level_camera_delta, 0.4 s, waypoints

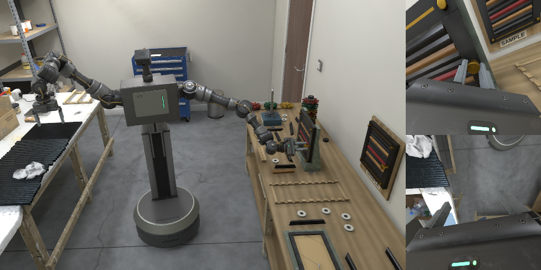R -853 722 1476, 0 100 0, 98 0 18, 110. L 587 1044 1639, 100 0 1, 1 62 -78, 26. Base. Camera 2001, -2 49 87, 100 5 0

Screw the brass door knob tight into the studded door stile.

R499500500 L500499499595500502474 B500500500
